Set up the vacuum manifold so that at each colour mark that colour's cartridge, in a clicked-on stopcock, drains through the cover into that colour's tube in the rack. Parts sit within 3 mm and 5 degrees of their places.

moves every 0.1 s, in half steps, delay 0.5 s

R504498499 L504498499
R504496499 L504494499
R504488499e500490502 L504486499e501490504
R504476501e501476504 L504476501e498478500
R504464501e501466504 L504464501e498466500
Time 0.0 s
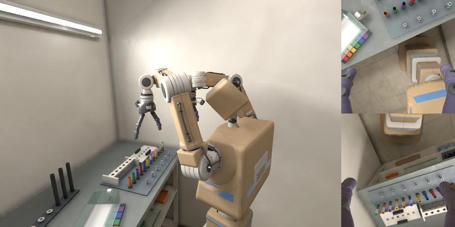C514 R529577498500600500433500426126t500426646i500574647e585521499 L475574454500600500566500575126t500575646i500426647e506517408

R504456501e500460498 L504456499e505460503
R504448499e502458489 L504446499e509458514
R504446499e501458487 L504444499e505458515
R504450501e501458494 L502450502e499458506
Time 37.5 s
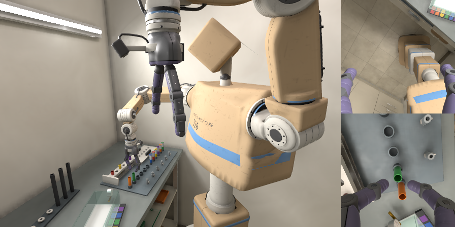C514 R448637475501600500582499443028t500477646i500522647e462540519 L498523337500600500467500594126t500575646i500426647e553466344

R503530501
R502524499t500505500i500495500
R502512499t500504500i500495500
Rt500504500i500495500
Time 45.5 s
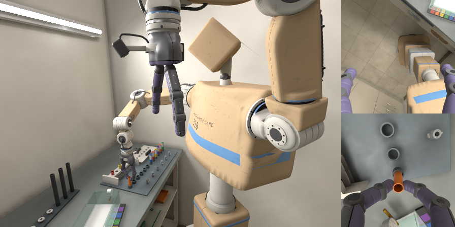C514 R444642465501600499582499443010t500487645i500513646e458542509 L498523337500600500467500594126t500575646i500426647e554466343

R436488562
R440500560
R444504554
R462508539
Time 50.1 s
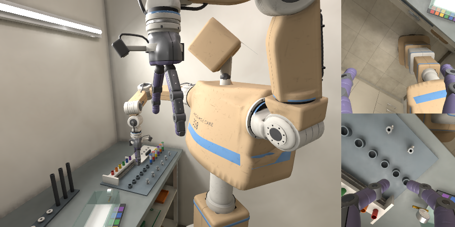C514 R459627475499600498527498404025t500479646i500521646e465535524 L498523337500600500467500594126t500575646i500426647e554466343

R504520499498504501500
R502504499
hold
hold
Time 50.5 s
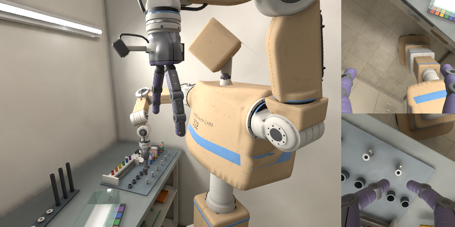C514 R467642473500600498506498400025t500479646i500521646e464545520 L498523337500600500467500594126t500575646i500426647e554466344

R502512499
R500526500t500504500i500496500
R502528499
R502522499t500504500
R503512501t500504500i500496500
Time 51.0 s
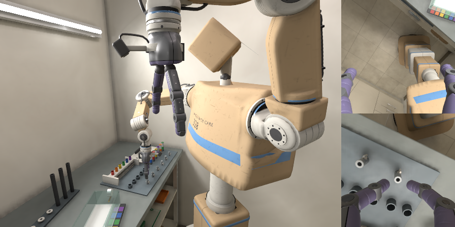C514 R467645473500600497505497400025t500479646i500521646e464547520 L498523337500600500467500594126t500575646i500426647e554466344

Rt500504500
Rt500504500i500496500
Rt500504500i500496500
Rt500504500i500496500
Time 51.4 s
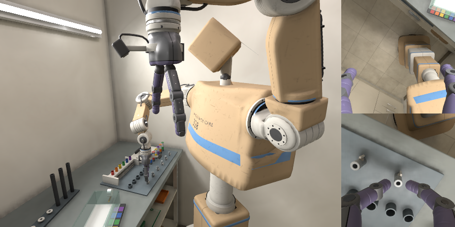C514 R467649473500600497505497400020t500482646i500518646e464550519 L498523337500600500467500594126t500575646i500426647e554466344

R502494499t500502499i500497499
R502480499t500505497i500491496
R501466508t500509495i500485493
R497460536
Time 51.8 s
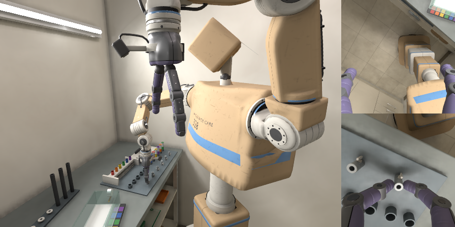C514 R467651473500600497505497400011t500487646i500514646e464551519 L498523337500600500467500594126t500575646i500426647e554466344

R492462568t500510496i500486494
R490476590
R487488604
R484496605
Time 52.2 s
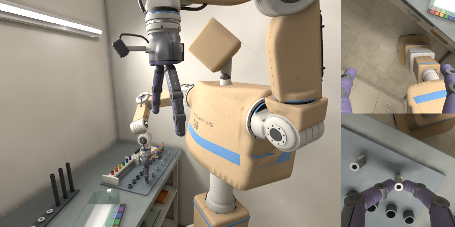C514 R466648474500600497505497400008t500488645i500513646e465549521 L498523337500600500467500594126t500575646i500426647e554466344

R481498604
R477498604
R469496601
R458496596
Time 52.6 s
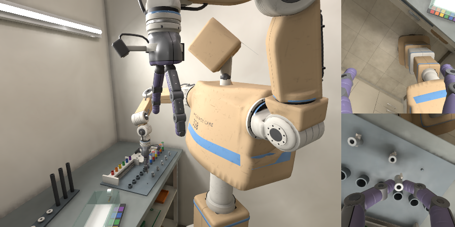C514 R464643489500600497505497400008t500488645i500513646e473544533 L498523337500600500467500594126t500575646i500426647e554466344

R452498590503500501500
R445498584
R443496574
R451496556
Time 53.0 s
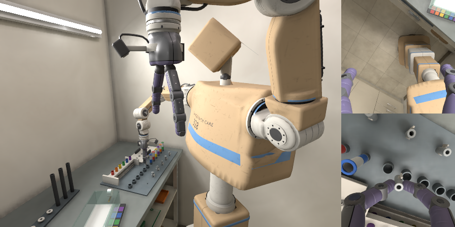C514 R459643512500600497505497400008t500488645i500513646e487541546 L498523337500600500467500594126t500575646i500426647e554466343

R468496532e474498482
R484496515
R495494504
R502496499
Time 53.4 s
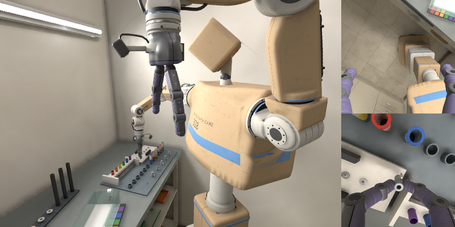C514 R447643532501600497504497400008t500488645i500513646e489541548 L498523337500600500467500594126t500575646i500426647e554466343

hold
hold
hold
R504502499
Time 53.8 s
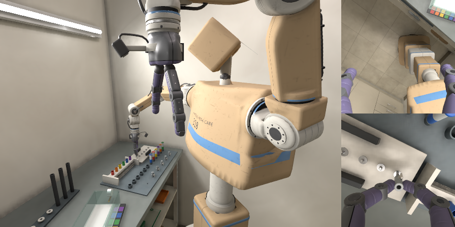C514 R440643539500600497504497400008t500488645i500513646e485541545 L498523337500600500467500594126t500575646i500426647e554466343

R504506499498502501500
R504506499
R504506499
R504506499
R504506499
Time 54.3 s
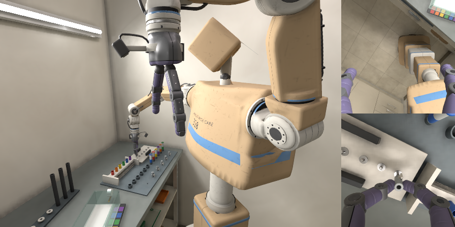C514 R440643539500600498504498400008t500488645i500513646e484541545 L498523337500600500467500594126t500575646i500426647e554466343

hold
hold
hold
R502500499t500518492i500473486
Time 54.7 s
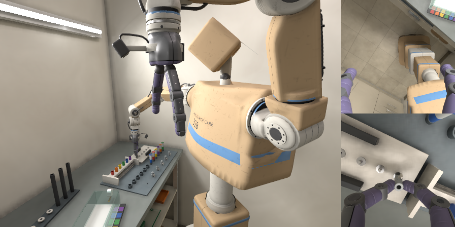C514 R440645538500600497504497400008t500488645i500513646e484542544 L498523337500600500467500594126t500575646i500426647e554466343

R503504501t500528483i500459472
R503506501t500532478i500454464
R503510501t500532478
R505514502t500531479
R505518502t500530481
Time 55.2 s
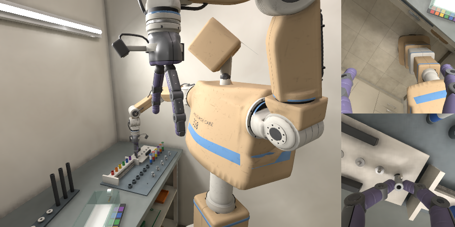C514 R440646539500600497504497400007t500489645i500513646e484542544 L498523337500600500467500594126t500575646i500426647e554466343

Rt500530480
R504514499
R504516499
hold
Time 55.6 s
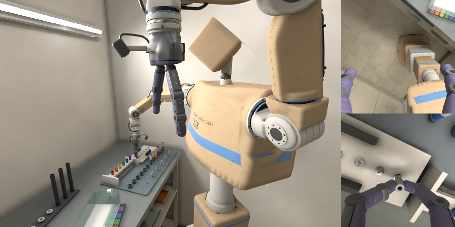C514 R440648539500600496503496400005t500491643i500513645e483543543 L499523337500600500467500594126t500575646i500426647e554466343

hold
R504500499
R504488499
R504490499
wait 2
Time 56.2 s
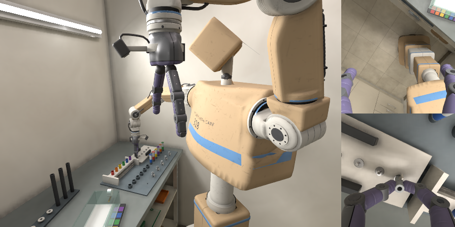C514 R440648539499600496503496400005t500491643i500512644e483543543 L499523337500600500467500594126t500575646i500426647e553466343

hold
hold
R502494499
Rt500520489i500469482
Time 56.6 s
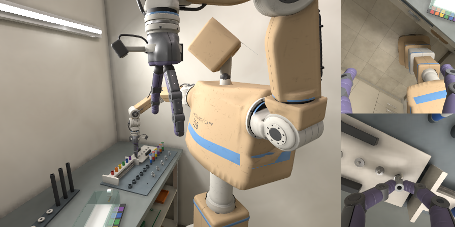C514 R440647539500600496504496400005t500490644i500512645e484543544 L498523337500600500467500594126t500575646i500426647e553466343

R501496497t500504498i500494498
Rt500498500i500501500
Rt500497500i500503500
R504490499t500500499i500500499
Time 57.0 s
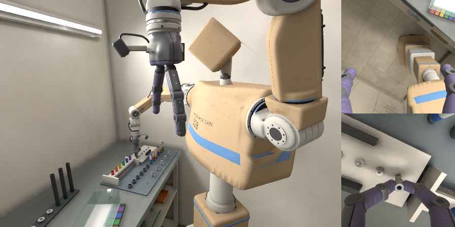C514 R440647539500600497504497400005t500490644i500512645e484542544 L499523337500600500467500594126t500575646i500426647e554466343

R504474499t500499500i500502500
R506456493t500494501i500504501
R515436479t500492501i500505501
R527432459t500494501
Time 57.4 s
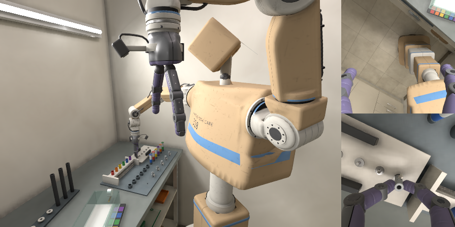C514 R440647539500600497504497400009t500488645i500514646e484542544 L498523337500600500467500594126t500575646i500426647e554466343

R543450436t500497501
R556474418
R561488409i500501500
R560496407
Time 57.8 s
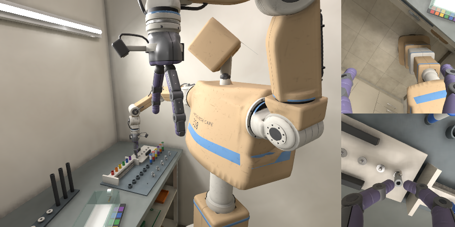C514 R441641538500600497504497400017t500483645i500517646e487539547 L498523337500600500467500594126t500575646i500426647e554466343

R564498406499498498500
R562498407
R562502407499500498500e451502470
R559512410e444506462
